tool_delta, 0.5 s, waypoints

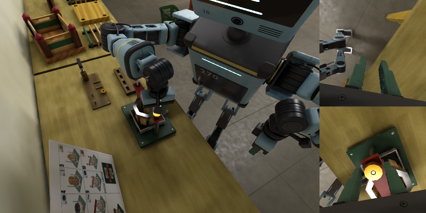R 6 560 403, 0 100 0, -97 0 -24, 40. L 363 584 269, 0 100 0, -68 0 -73, 24. Base. Camera 1566, 2 79 61, 100 -3 0

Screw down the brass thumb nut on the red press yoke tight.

R500501500500500571460 L500500500500500499500 B500500500
